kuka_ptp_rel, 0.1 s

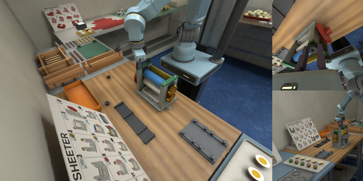R joints -46 32 -60 117 20 61 156, 483 12 197, 0 2 -100, -45 -89 -1, 24. Torso joints 539. Base. Camera 816 449 539, -41 -58 -70, -78 62 -6

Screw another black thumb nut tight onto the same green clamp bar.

GRIP(0.0)
